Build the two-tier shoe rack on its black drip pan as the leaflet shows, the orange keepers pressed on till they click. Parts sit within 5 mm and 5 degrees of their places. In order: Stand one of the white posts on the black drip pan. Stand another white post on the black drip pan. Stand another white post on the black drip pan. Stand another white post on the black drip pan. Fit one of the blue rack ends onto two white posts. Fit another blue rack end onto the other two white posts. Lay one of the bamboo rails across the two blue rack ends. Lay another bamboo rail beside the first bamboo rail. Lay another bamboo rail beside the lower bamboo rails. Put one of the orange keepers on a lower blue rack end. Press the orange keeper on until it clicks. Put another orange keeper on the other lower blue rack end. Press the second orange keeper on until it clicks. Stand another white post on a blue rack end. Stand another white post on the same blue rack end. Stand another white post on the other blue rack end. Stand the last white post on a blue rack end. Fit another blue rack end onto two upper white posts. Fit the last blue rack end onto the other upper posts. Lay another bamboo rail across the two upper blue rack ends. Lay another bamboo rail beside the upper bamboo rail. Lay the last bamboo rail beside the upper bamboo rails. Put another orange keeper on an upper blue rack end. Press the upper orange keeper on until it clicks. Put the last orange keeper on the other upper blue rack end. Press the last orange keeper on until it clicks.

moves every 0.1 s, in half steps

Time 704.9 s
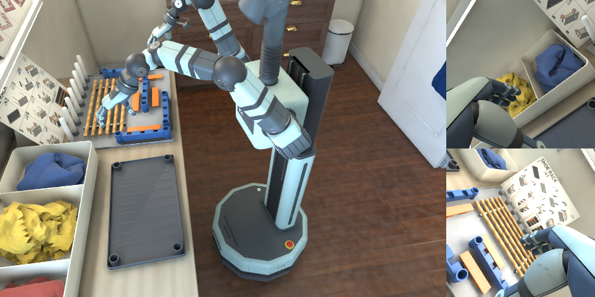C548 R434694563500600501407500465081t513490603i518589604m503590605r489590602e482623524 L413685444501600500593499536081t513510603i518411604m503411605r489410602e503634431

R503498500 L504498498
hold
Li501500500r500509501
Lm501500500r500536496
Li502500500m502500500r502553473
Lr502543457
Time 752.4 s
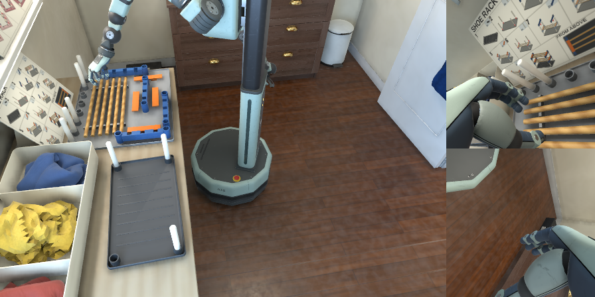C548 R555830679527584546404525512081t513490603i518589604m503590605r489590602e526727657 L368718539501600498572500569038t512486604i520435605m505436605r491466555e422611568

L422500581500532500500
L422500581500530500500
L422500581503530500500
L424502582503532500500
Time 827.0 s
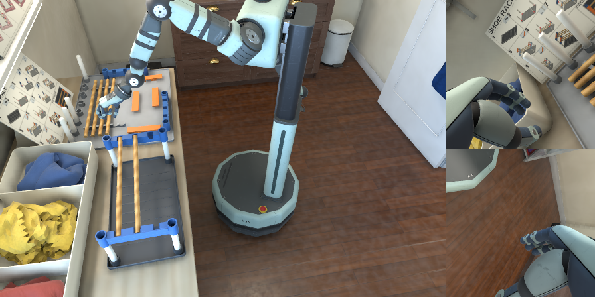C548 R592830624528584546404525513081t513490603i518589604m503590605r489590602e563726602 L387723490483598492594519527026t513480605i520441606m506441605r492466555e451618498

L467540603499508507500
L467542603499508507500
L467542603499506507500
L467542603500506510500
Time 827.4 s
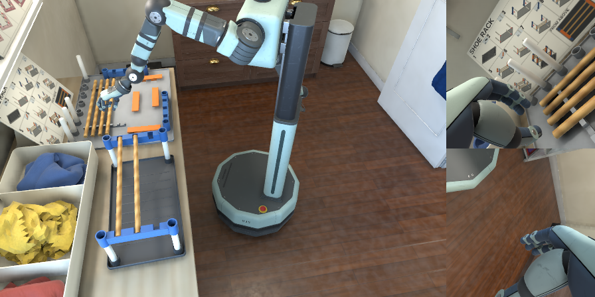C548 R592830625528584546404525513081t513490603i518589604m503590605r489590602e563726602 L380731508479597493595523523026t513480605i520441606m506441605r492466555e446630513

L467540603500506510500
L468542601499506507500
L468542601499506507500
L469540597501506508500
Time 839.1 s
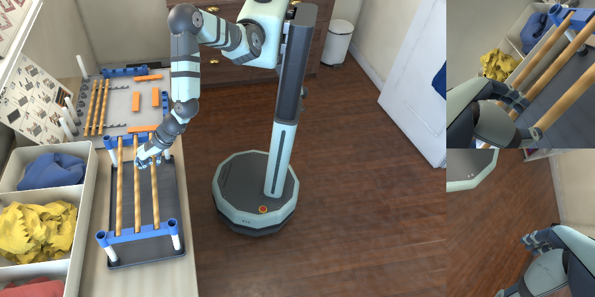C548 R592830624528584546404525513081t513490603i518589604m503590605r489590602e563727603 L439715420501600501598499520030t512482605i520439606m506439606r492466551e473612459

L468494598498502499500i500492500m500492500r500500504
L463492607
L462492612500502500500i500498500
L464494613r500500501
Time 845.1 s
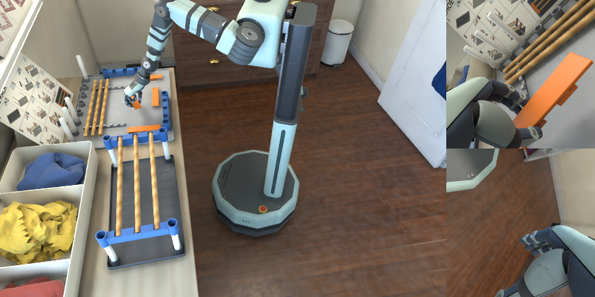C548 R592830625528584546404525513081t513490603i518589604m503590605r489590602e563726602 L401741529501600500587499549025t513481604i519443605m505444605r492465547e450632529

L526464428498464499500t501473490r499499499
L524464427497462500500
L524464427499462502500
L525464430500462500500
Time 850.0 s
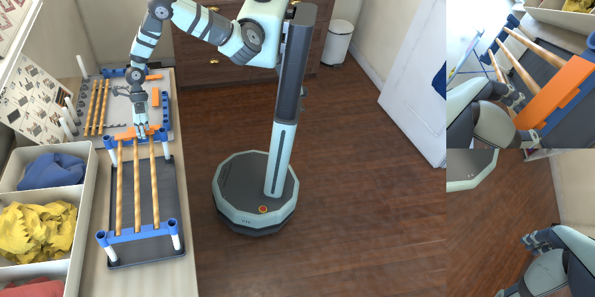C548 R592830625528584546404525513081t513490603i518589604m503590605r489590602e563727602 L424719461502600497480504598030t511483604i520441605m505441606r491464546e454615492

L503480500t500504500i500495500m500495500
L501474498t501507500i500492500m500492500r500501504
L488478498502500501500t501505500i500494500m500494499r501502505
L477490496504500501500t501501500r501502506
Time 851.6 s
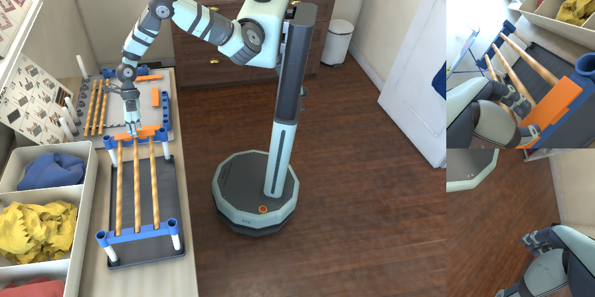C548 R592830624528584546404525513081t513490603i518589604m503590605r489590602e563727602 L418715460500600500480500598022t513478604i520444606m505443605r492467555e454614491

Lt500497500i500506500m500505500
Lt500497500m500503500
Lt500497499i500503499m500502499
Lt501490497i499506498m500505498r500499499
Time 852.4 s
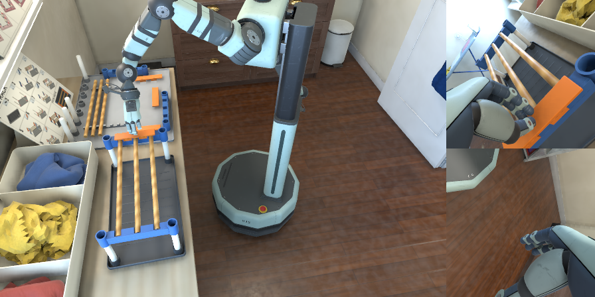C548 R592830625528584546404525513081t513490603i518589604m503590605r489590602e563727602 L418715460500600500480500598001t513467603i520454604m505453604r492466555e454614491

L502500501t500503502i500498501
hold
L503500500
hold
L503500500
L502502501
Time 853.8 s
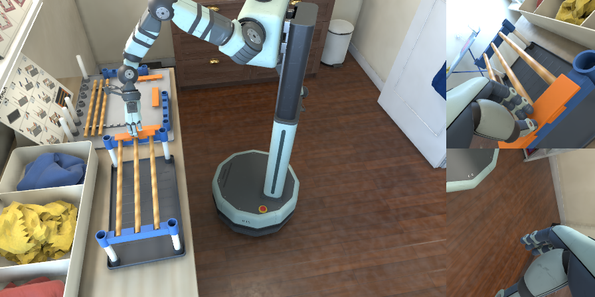C548 R592830625528584546404525513081t513490603i518589604m503590605r489590602e563726602 L418717460499600499480500598006t513470605i520452605m505452605r492466556e453616491

L500534500
Lt500499499m500499501
Li500499501
Li500499501
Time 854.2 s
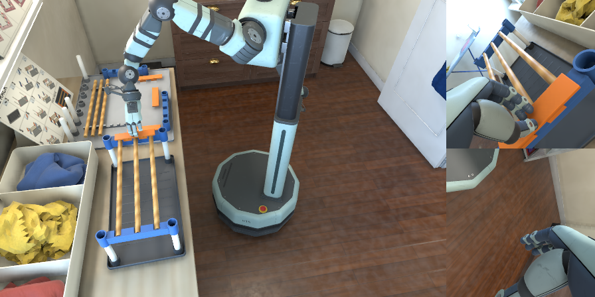C548 R592830625528584546404525513081t513490603i518589604m503590605r489590602e563726602 L418717460498600499480500598006t513470604i520452605m505452605r492466556e453616491

hold
L500526500t500496499i500499500m500500501
L503496503501500498500t500501500i500495501m500495501
L504468508500500500500t500511501i501486501m500486501
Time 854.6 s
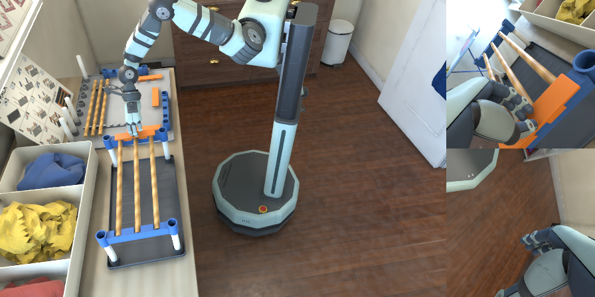C548 R592830625528584546404525513081t513490603i518589604m503590605r489590602e563727602 L418717460499600500480500598007t513470604i520451605m505451605r492466556e453615491

L502460523t500519501i500481501m500481501
L503470547499502502500t500517501i500485500m500485500
L505494569
L503514581500502500500t500504499
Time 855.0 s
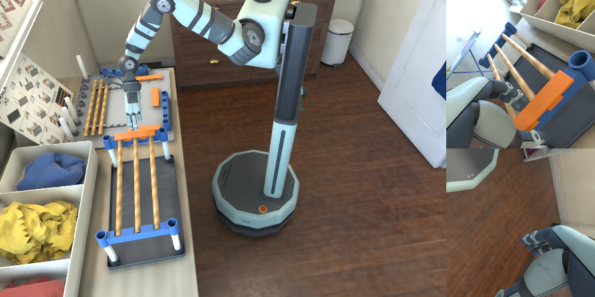C548 R592830624528584546404525513081t513490603i518589604m503590605r489590602e563727602 L418712466498600499481500598042t513487605i520433606m505433606r492466556e455611496

L500542581501502498500
L500562575501502498500
L502576577501504498500
L503578578
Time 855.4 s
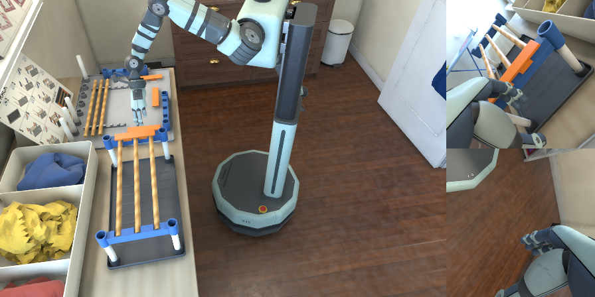C548 R592830625528584546404525513081t513490603i518589604m503590605r489590602e563727603 L418724485499600499482500598046t513490604i520432606m505432606r492466556e450619506

L503578578500504500500
L503578578500504500500
L502576577501504498500
L502570569
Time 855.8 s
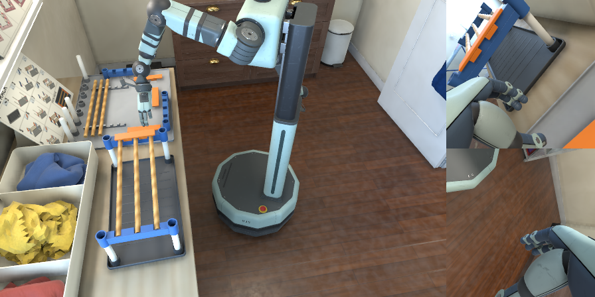C548 R592830625528584546404525513081t513490603i518589604m503590605r489590602e563726602 L418740501500600499485501599046t513490604i520432606m505432606r492466556e446634518

L501554552
L502538538502502501500
L502520520
hold
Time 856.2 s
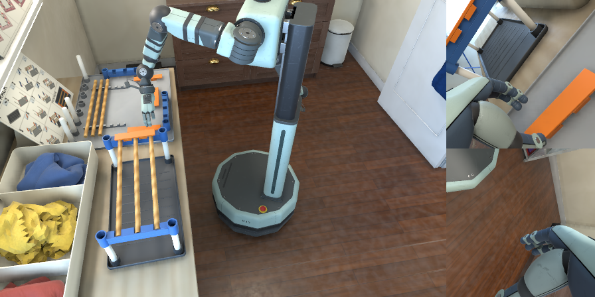C548 R592830625528584546404525513081t513490603i518589604m503590605r489590602e563726602 L418749510500600500486500599046t513490604i520432606m505432606r492466556e446643524

hold
hold
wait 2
L501498496
hold
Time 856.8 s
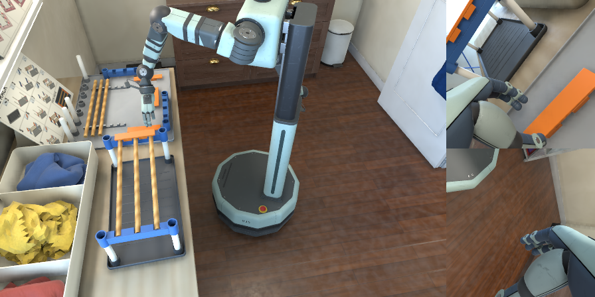C548 R592830625528584546404525513081t513490603i518589604m503590605r489590602e563726602 L418749510500600500486500599046t513490604i520432606m505432606r492466556e446643524

hold
hold
L501514498t500496501i500503500m500504500
L501528496t500494501i500505500m500505500
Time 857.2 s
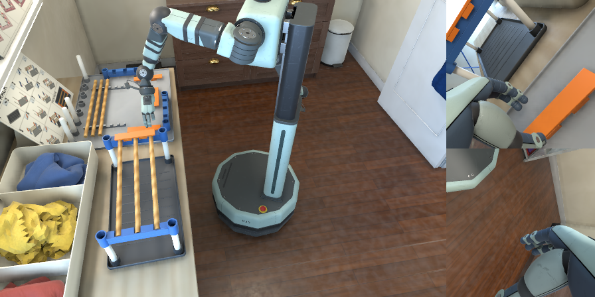C548 R592830625528584546404525513081t513490603i518589604m503590605r489590602e563726602 L418751509500600500486500599042t513488605i520433606m505434606r492466556e445643524

L503542497m500505499
L501546498500500500500t500495500i500506500m500506500
L503540500t500495500i500506500m500505500
L501526498t500495499i500507499m500505500
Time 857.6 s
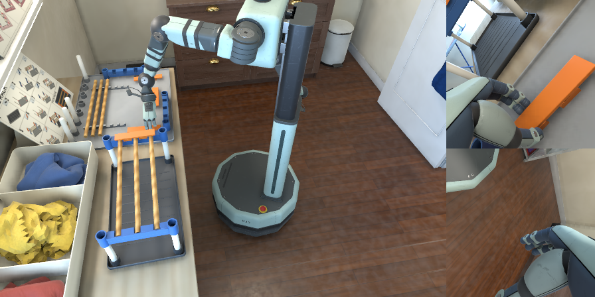C548 R592830625528584546404525513081t513490603i518589604m503590605r489590602e563726602 L418759509500600500486500599029t513482605i520440606m505440605r492466556e445652525

L501512498500500500500t500495500i500507500m500505500
Lt500494499i499504499m500502499
Lt501483496i499508498m500506498r500500498
Lt503473491i498512496m499511496
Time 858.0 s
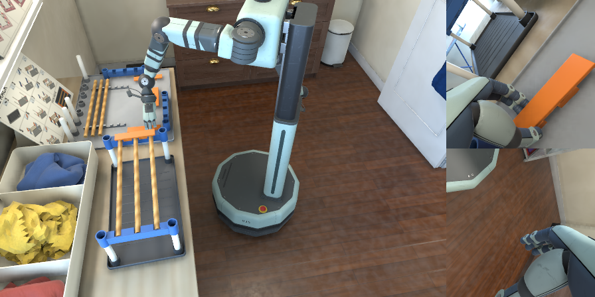C548 R592830625528584546404525513081t513490603i518589604m503590605r489590602e563726602 L418760509500600500486500599026t513481605i520442605m505442605r492466555e445653525

Lt503471489i498514496m499513495r500500497
L503502500t503471489i498516495m499514494
Lm500514495r500500498
Lr500500498
L501498498r500500498
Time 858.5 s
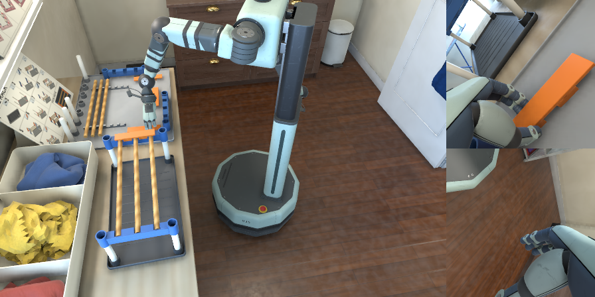C548 R592830625528584546404525513081t513490603i518589604m503590605r489590602e563726602 L418760509500600500486500599025t513480604i520442605m505442605r492466551e445653525

L501476498
L499450494r500500498
L497426482
L494414469
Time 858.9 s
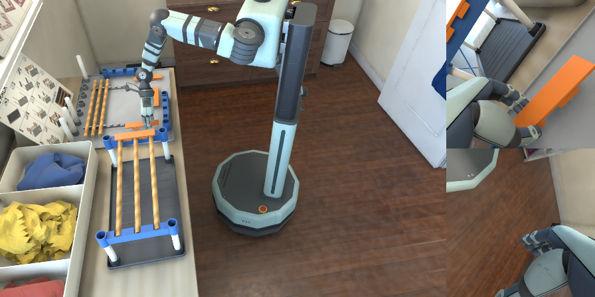C548 R592830625528584546404525513081t513490603i518589604m503590605r489590602e563726602 L417751508500600500486500599025t513480605i520442605m505442605r492466549e445645523

L489406454r500499498
L485404443500498500500
L484404435
L488404430
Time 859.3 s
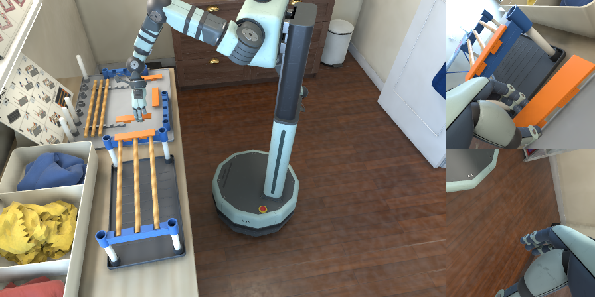C548 R592830625528584546404525513081t513490603i518589604m503590605r489590602e563726602 L414730495500600500486500599025t513480605i520442605m505442605r492465547e447628515

L494410422498498499500r500499499
L499418416
L507430407500498500500
L512440401
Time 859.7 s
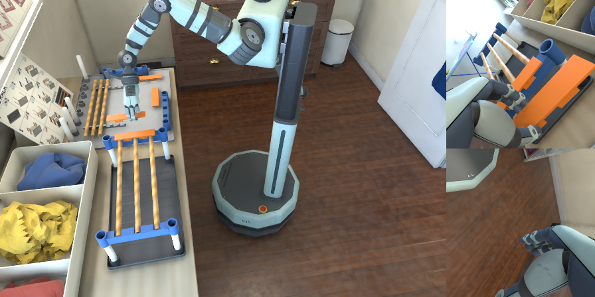C548 R592830625528584546404525513081t513490603i518589604m503590605r489590602e563726602 L413715480501600500484500599025t513480605i520442605m505442605r492464546e453615504

L520452394
L522460391
L527470390500498500500
L527478390
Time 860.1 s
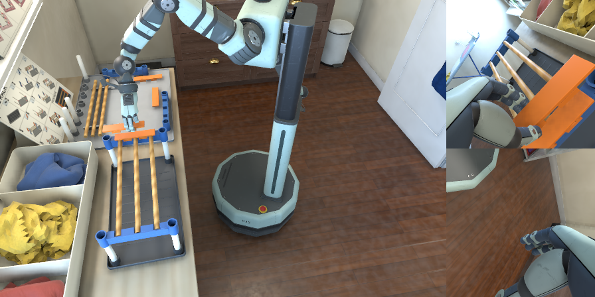C548 R592830624528584546404525513081t513490603i518589604m503590605r489590602e563726602 L418707458501600501484500599025t513480605i520442605m505442605r492464546e459608490

L529488389497498500500
L531496388
L532502389500498500500
L532506389500498500500
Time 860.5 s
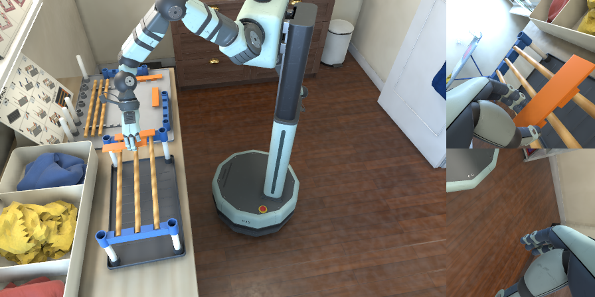C548 R592830624528584546404525513081t513490603i518589604m503590605r489590602e563727602 L424706434501600500483500598025t513480605i520442605m505442605r492464546e463608478

L534510390
L534510390
L532508389499498502500
L532508389
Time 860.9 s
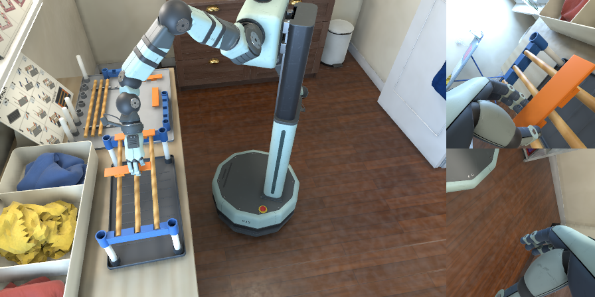C548 R592830624528584546404525513081t513490603i518589604m503590605r489590602e563727602 L431708408501600500481500598025t513480605i520442605m505442605r492464546e466612466

L534510390
L532510392
L534508390500498500500
L534508390
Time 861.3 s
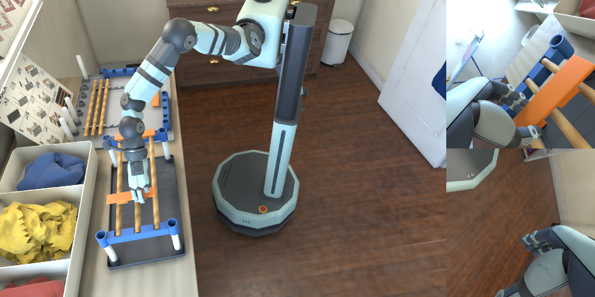C548 R592830624528584546404525513081t513490603i518589604m503590605r489590602e563727602 L437711388501600500481500598025t513480605i520442605m505442605r492464546e469620455

L533508395
L529508405499498502500
L524506427
L517504452
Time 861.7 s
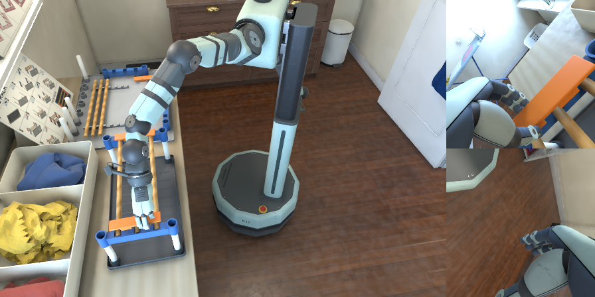C548 R592830624528584546404525513081t513490603i518589604m503590605r489590602e563726603 L443713367501600501480500598025t513480605i520442605m505442605r492464546e471631447

L508500478
hold
L502496501
hold
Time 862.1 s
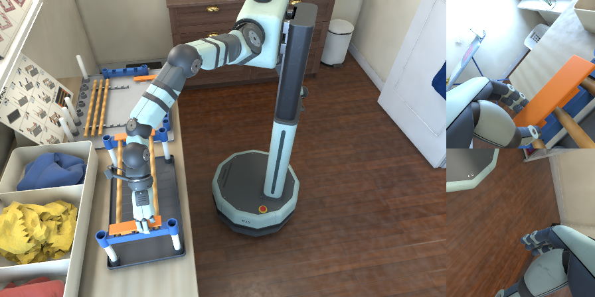C548 R592830624528584546404525513081t513490603i518589604m503590605r489590602e563726603 L444713365501600500480500598025t513480605i520442605m505442605r492464546e472633445

hold
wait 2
L501498506
L501498508
hold
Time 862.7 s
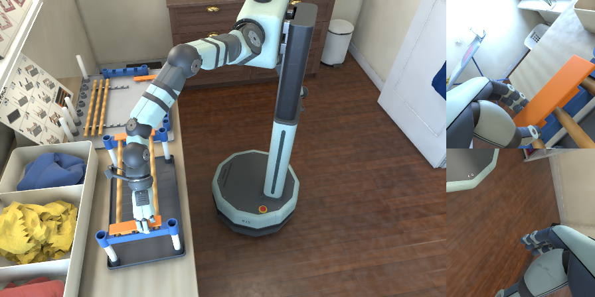C548 R592830624528584546404525513081t513490603i518589604m503590605r489590602e563726603 L444713365501600500480500598025t513480605i520442605m505442605r492464546e471633446

hold
hold
L502502501496500502500
L502506501495500503500
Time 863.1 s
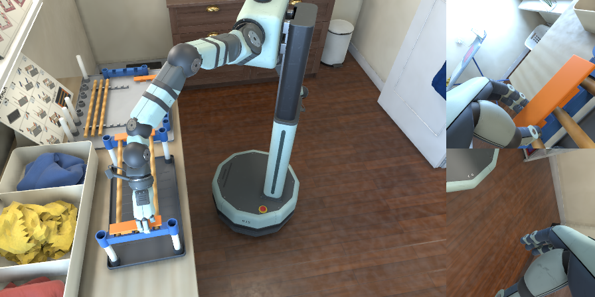C548 R592830624528584546404525513081t513490603i518589604m503590605r489590602e563726603 L444714365500600499480501598025t513480605i520442605m505442605r492464546e472633446

L502508501495500506500
L502506501496500505500
L502506501
L502506501497500500500
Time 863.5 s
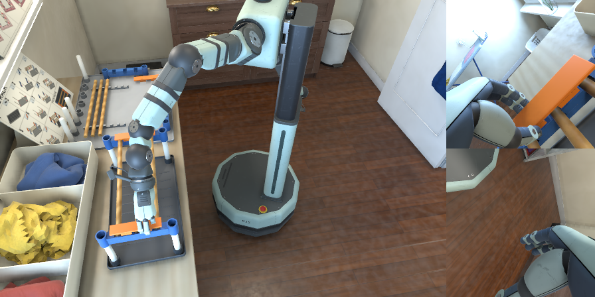C548 R592830624528584546404525513081t513490603i518589604m503590605r489590602e563726603 L443715365498600496480503598025t513480605i520442605m505442605r492464546e472633445

L502510501
L503514503
L503516503
L503514503
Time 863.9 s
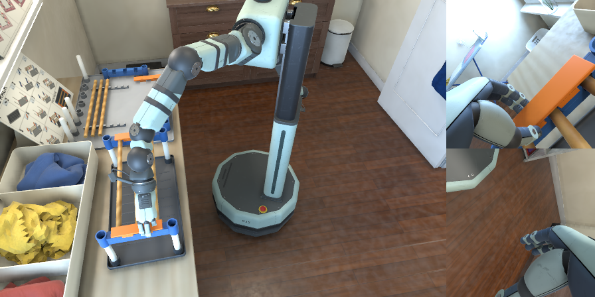C548 R592830624528584546404525513081t513490603i518589604m503590605r489590602e563726603 L444719365498600496480504598025t513480605i520442605m505442605r492464546e472635445

L502508501
hold
hold
hold
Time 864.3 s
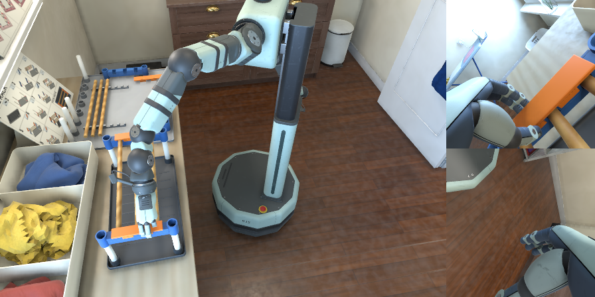C548 R592830624528584546404525513081t513490603i518589604m503590605r489590602e563726603 L444719365498600496480504598025t513480605i520442605m505442605r492464546e472636444

L502496501t502485496i499508498m499508497
L502494501t499500500i500501500m500501500
Lt500501500i500499500m500499500
L500492503
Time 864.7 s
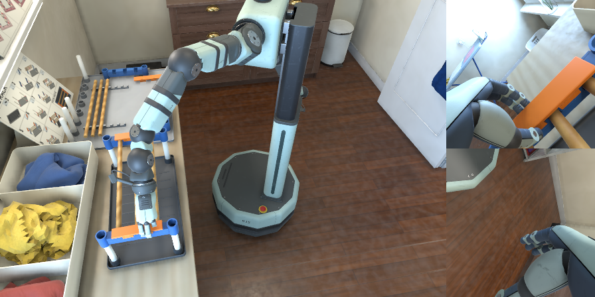C548 R592830624528584546404525513081t513490603i518589604m503590605r489590602e563726603 L444719365498600496480504598029t512482605i520441606m505441605r492464546e472635445

L500490503t500499500i500499500m500499500
L503486503t500500499i500499500m500499500
L503480503t500504500i500495500m500495500
L499474502t500508500i500493500m500492500r500501504
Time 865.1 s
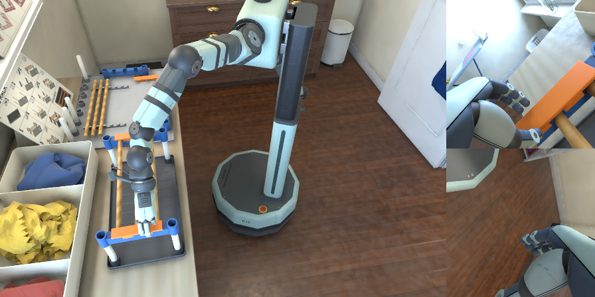C548 R592830624528584546404525513081t513490603i518589604m503590605r489590602e563726603 L443716365498600496480504598035t512484605i520437606m505437605r492464547e472633445

L487480500504500498500t500506500i500495500m500494500r500502505
L473490498505500497500t500502500m500498500r500502506
L467500499507500495500r500501505
L472504500505500497500
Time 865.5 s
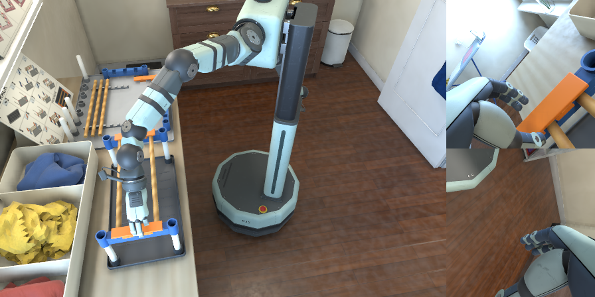C548 R592830624528584546404525513081t513490603i518589604m503590605r489590602e563726603 L439714365500600499480501598042t512488605i520434606m505433605r492466553e469637446

L483502502504500498500r500500502
hold
Lr500500501
hold
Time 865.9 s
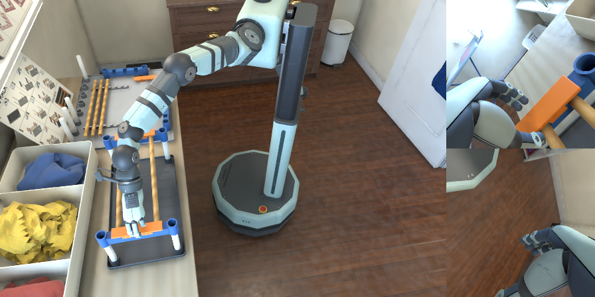C548 R592830624528584546404525513081t513490603i518589604m503590605r489590602e563726603 L437715365501600501480499598042t512488605i520434606m505433605r492466555e467640446

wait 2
L502500501t500496500i500504500m500504500
Lt500493500i500508500m500507500
Lt500490500i500511500m500510500
Lt500489500i500511500m500511500
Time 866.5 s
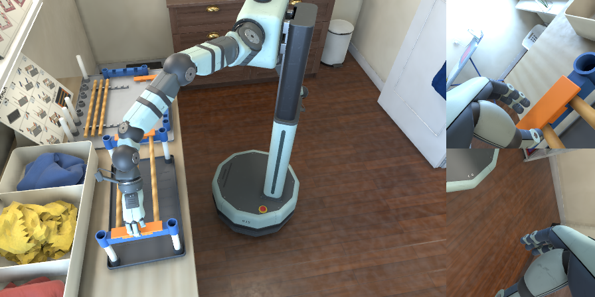C548 R592830624528584546404525513081t513490603i518589604m503590605r489590602e563726603 L437715364501600501480499598032t512483605i520440606m505438605r492466555e467640446

Lt500489500i500507500m500511500
L502498501t500496500i500507500m500506500
Lt500496500m500504500
Lt500497499i500503499m500502499
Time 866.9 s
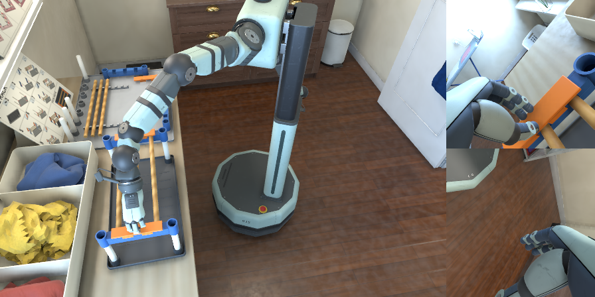C548 R592830624528584546404525513081t513490603i518589604m503590605r489590602e563726603 L437715364501600501480500598010t512473605i520451606m505450606r492466555e467641446

Lt501489497i499505498m500506498r500500498
Lt500498500i500500499m500501500r500499500
L503500503r500500501
Li500498501r500500501
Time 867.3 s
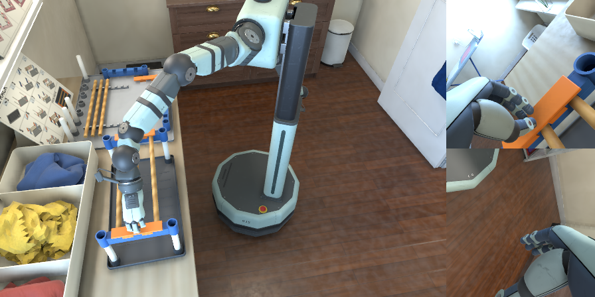C548 R592830624528584546404525513081t513490603i518589604m503590605r489590602e563726603 L437715364501600501480500598003t513468604i520452605m505453605r492466555e467641446

Lm500499500
L500500503
hold
L502500501
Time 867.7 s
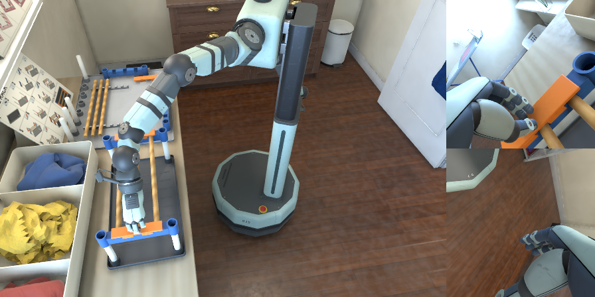C548 R592830624528584546404525513081t513490603i518589604m503590605r489590602e563726603 L437716364501600501480500598005t512470605i520452605m505452605r492466556e467641446

hold
L503500503
L502502504
L500506503
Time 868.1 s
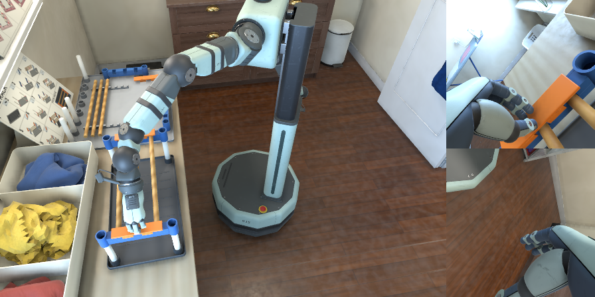C548 R592830624528584546404525513081t513490603i518589604m503590605r489590602e563726603 L437716364501600501480500598005t512470605i520452605m505452605r492466556e467641446

L502510501
L503512503
L503518503
L504524501
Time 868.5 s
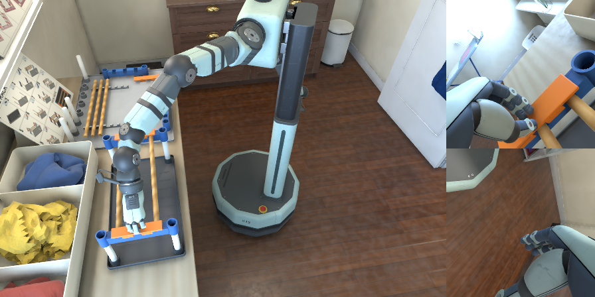C548 R592830625528584546404525513081t513490603i518589604m503590605r489590602e563726603 L436717365500600500480500598005t512470605i519452605m505452605r492466556e467643446

L504528501i501499500
L503532500
L503534500
Lt500501500
